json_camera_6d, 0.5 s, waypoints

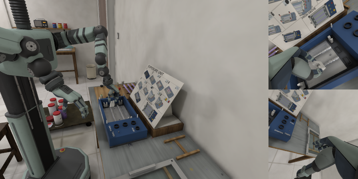R -235 88 550, -3 91 42, 99 10 -13, 81, tips 13 -8 104, 18 87 105, 3 87 105, -11 87 102. L -142 76 895, -22 97 6, -80 -15 -58, 12, tips 13 -22 104, 12 -56 105, 6 -37 53, -8 -36 47. Base. Camera 1376, 4 -91 -42
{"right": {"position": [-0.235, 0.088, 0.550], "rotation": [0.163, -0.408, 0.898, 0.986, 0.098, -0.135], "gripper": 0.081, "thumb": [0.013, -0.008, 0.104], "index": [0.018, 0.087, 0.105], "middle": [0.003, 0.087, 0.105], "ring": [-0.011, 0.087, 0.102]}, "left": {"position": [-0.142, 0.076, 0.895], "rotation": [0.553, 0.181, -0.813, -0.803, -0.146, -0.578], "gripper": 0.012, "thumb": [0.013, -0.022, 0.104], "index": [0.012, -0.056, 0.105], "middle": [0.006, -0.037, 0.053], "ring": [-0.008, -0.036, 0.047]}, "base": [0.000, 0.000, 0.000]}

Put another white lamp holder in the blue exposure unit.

{"right": {"position": [-0.235, 0.089, 0.550], "rotation": [0.163, -0.406, 0.899, 0.986, 0.098, -0.135], "gripper": 0.081, "thumb": [0.013, -0.008, 0.104], "index": [0.018, 0.087, 0.105], "middle": [0.003, 0.088, 0.105], "ring": [-0.011, 0.087, 0.102]}, "left": {"position": [-0.140, 0.159, 0.836], "rotation": [0.396, 0.188, -0.899, -0.869, -0.238, -0.433], "gripper": 0.000, "thumb": [0.014, -0.041, 0.098], "index": [0.016, -0.037, 0.098], "middle": [0.005, -0.037, 0.053], "ring": [-0.008, -0.035, 0.047]}, "base": [0.000, 0.000, 0.000]}
